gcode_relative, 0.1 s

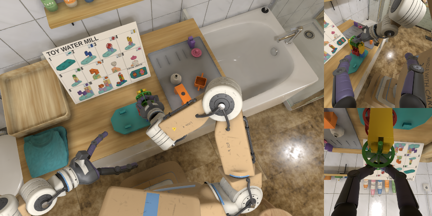R 468 -132 1060, 76 4 -64, -5 100 0, 0, tips 0 -6 144, 0 6 145. L 275 15 1215, 25 -82 -52, -89 -40 21, 126, tips 0 75 146, 0 -74 147. Base. Camera 141 -80 1880, 30 -12 -95, -37 -93 0

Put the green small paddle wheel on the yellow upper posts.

T1 G91 G1 X-0.1 Y0.1 Z-2.3
